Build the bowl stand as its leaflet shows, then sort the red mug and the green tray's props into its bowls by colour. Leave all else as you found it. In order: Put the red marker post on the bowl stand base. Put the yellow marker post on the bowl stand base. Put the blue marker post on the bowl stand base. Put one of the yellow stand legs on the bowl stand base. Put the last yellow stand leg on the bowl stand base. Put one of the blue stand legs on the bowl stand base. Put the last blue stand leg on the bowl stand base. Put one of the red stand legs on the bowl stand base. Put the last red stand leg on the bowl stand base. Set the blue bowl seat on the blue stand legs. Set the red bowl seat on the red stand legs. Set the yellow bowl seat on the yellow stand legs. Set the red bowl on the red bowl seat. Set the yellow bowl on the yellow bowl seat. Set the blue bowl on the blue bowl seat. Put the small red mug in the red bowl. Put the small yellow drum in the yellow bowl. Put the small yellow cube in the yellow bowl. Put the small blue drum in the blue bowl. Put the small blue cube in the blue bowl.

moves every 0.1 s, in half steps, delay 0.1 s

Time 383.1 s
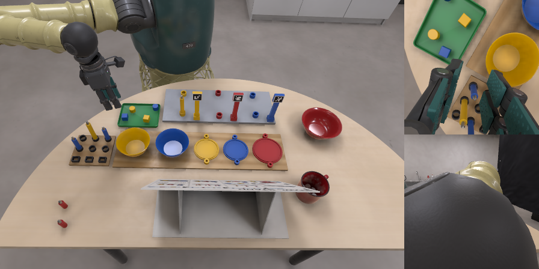C554 R424662398511599503525500403034e312635452

R408526464500490500500
R417530466502492500500
R438530476502492500500
R462524486
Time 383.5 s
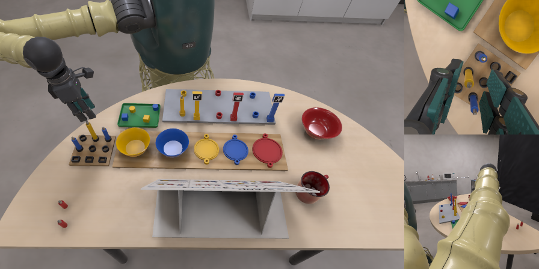C554 R405668390513599505532501405034e308651460

R483514494
hold
hold
hold
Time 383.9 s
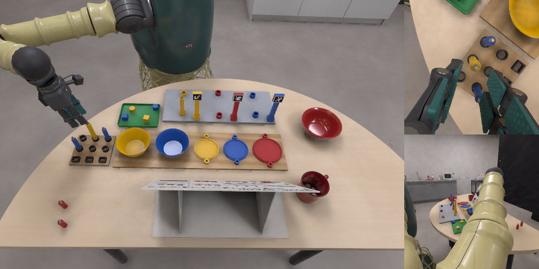C554 R401670389512599505534501406034e307652460

hold
hold
R500500498
R503498497
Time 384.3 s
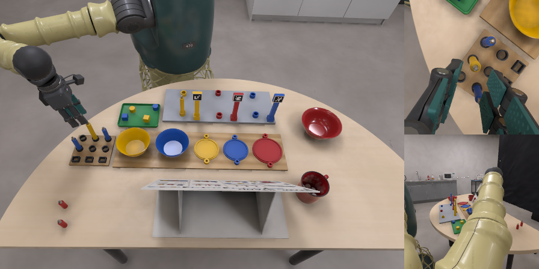C554 R401670389512599505534501406034e307652461

hold
hold
hold
R503516503498498498500
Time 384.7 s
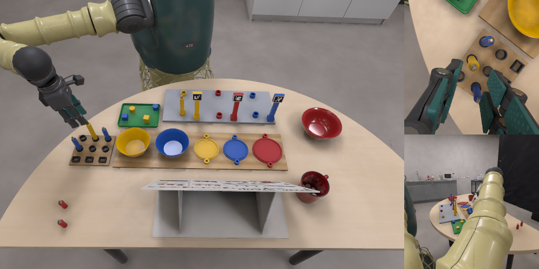C554 R401670388512599505534501406034e308652460

R505532505
R503542505
R502544500e493512513
R502540502
